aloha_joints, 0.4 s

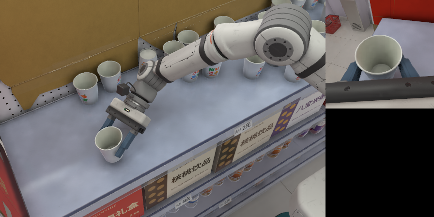R joints -35 54 80 77 62 53, 508 547 72, -34 82 -46, 93 37 -2, 63. Torso joints 588. Camera 16 679 833, 54 -33 -78, -52 -85 0
[-0.609, 0.951, 1.401, 1.351, 1.088, 0.918, 0.57, 0.588]

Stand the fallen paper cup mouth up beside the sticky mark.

[-0.620, 0.980, 1.382, 1.397, 1.107, 0.878, 0.56, 0.588]
